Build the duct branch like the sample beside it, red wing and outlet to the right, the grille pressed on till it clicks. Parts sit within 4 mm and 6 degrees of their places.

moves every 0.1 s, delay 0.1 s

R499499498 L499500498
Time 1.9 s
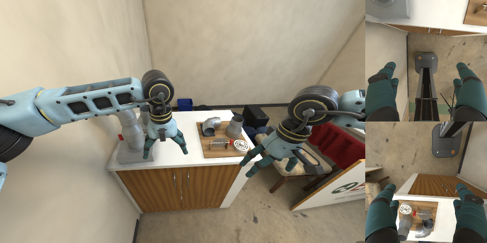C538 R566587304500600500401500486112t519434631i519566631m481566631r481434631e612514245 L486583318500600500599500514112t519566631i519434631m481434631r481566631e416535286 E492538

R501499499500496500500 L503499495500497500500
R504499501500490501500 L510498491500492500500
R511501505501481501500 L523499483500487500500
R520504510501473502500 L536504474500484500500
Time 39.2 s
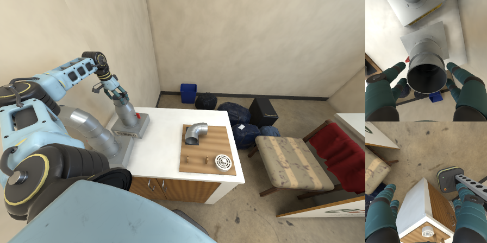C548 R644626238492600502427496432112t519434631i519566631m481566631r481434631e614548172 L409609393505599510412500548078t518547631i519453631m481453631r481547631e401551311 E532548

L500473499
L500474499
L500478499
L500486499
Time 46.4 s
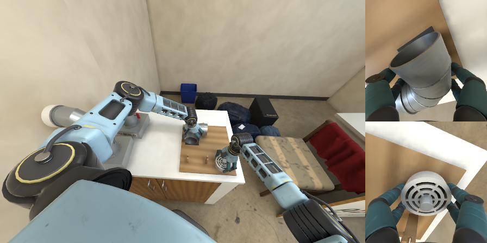C548 R559670322488599497527500404076t519454631i519547632m481546632r481454632e578595250 L518663369515597520419501559087t518551631i519447631m481449631r481554631e453565333 E532548

Lt500496500m500505500
Lt500501500
Lm500505500
Li500499500m500505500
Lm500505500
Lt500501500m500505500
Lm500505500
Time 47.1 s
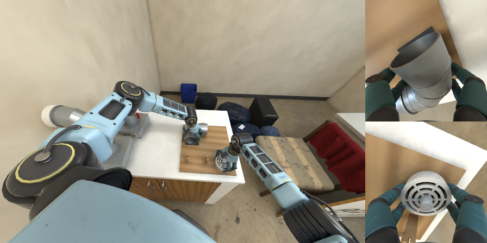C548 R559670322488599497527500404076t519454631i519547632m481546632r481454632e578595250 L518663369515597520419501559090t518551631i519445631m481456631r481556631e453565333 E532548

Lm500501500
Lt500479500i500532500m500530495r500468500
Lt500458493i500562487m500555478r500438487
R500498498 L500498498t500446484i500577467m500566458r500422467
R500492499 L500492499
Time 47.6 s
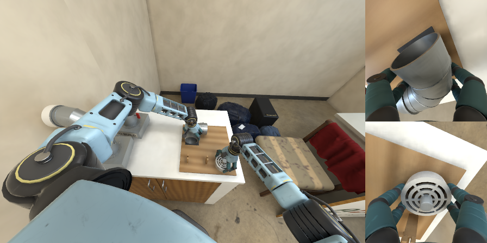C548 R559670322488599497527500404076t519454631i519547632m481546632r481454632e578595250 L518663369515597520419501559082t519548632i519449632m481461631r481553632e453565333 E532548

R501484499 L500484499m500563459r500423466
R501477499 L500476499m500562460
R500473498 L500472497
R500473497 L500472498
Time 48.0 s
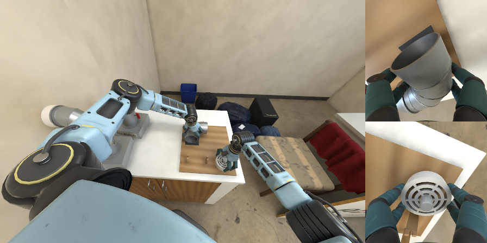C548 R559666322488599497527500404076t519454631i519547632m481546632r481454632e580594249 L518659369515597520419501559081t519547631i519450632m481463630r481553632e451563333 E532548

R500477497 L500476498
R500485498 L500484498
hold
hold
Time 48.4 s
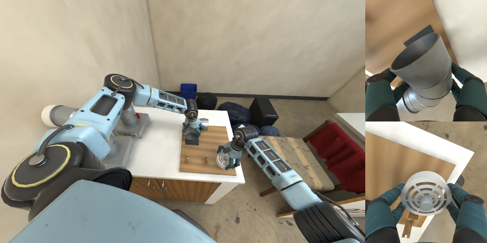C548 R559658322488599497527500404076t519454631i519547632m481546632r481454632e583593249 L518651369515597520419501559081t519547631i519450632m481463630r481553632e448559334 E532548

L500499499
hold
R500497498501499499500 L500497498
R500487497502496497500e502500498 L501489498501502499500
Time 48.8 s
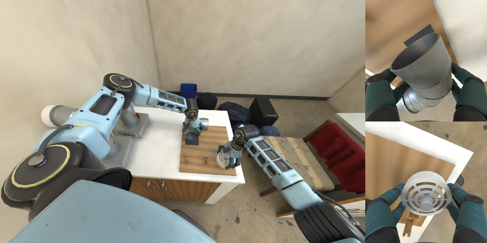C548 R559657322488599497527500404076t519454631i519547632m481546632r481454632e583593249 L518651369515597520419501559081t519547631i519450632m481463630r481553632e448559334 E532548

R501474497505492495500 L502479497501504498500
R502457497508486492500 L504466497501507496500
R503443496511482489500e514492498 L505455497501509495500e485482499
R505432495513478486500e524481496 L507448496501511494500e484480498
